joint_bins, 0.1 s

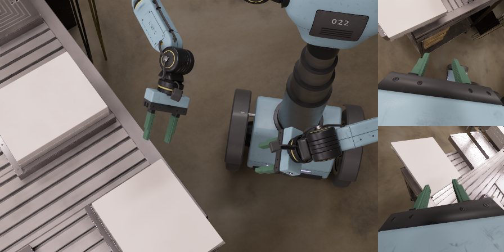R joints 9 90 -11 125 44 -53 21, 477 -441 162, 80 -13 -58, 24 -82 52, 54. L joints 91 1 -82 62 -69 66 -31, 497 -158 169, -7 -62 -78, -100 0 10, 57. Torso joints 272. Camera 1123 -232 1568, -44 -8 -89, -17 99 -1

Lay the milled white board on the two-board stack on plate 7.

134 111 124 130 106 124 121 114 125 127 124 128 123 115 150 123 128
